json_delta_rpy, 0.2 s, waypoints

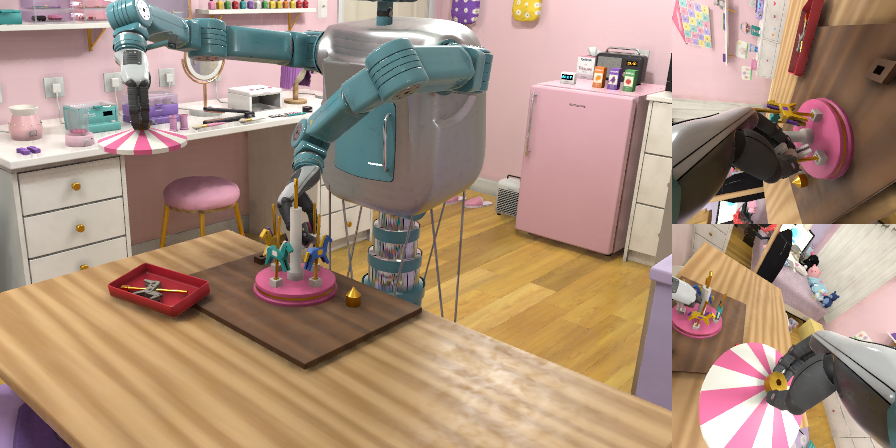R 665 -106 316, 0 0 -100, 54 84 0, 22, tips 14 23 124, 23 61 125, 6 60 126. L 471 179 108, -2 58 -81, -99 -9 -4, 11, tips 15 -32 125, 23 -58 126, 7 -59 125. Base. Camera 1352 1146 587, -66 -67 -33, -72 70 2

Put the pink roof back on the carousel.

{"right": {"position": {"x": 0.3, "y": 1.1, "z": 0.5}, "rotation": {"roll": 0.1, "pitch": 0.0, "yaw": -0.4}, "grip": 0.08, "thumb": {"thumb_x": 1.8, "thumb_y": 22.5, "thumb_z": -6.2}, "index": {"index_x": -1.7, "index_y": -12.8, "index_z": -4.5}, "middle": {"middle_x": -0.3, "middle_y": -10.4, "middle_z": -4.7}}, "left": {"position": {"x": 0.0, "y": -1.0, "z": 0.9}, "rotation": {"roll": 0.0, "pitch": -0.4, "yaw": 0.0}, "grip": 0.13, "thumb": {"thumb_x": 0.0, "thumb_y": 1.0, "thumb_z": -0.1}, "index": {"index_x": 0.1, "index_y": -1.5, "index_z": -0.1}, "middle": {"middle_x": -0.1, "middle_y": -1.4, "middle_z": -0.1}}, "base": {"forward": -0.6, "left": -0.4, "turn_left": 0.0}}
